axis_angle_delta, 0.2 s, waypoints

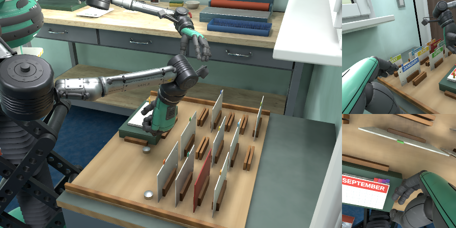R 421 -186 95, -65 63 -42, 24 -36 -90, 15, tips 15 32 124, 24 61 125, 6 62 125, -10 40 66, -21 39 59. L 573 128 137, -14 -61 -78, -55 71 -45, 96, tips 15 12 123, 21 -106 124, 4 -106 125, -13 -107 122, -28 -104 102. Base. Camera 446 -974 580, 5 86 -52, 100 -6 0

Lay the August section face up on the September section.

right position: 0.2 -0.5 2.2; rotation: -0.32 -0.94 0.11 11.5; gripper: 1.5; thumb: 0.0 0.0 0.0; index: 0.0 0.0 0.0; middle: 0.0 0.0 0.0; ring: 0.0 0.0 0.0; little: 0.0 0.0 -0.1
left position: 0.0 0.0 0.0
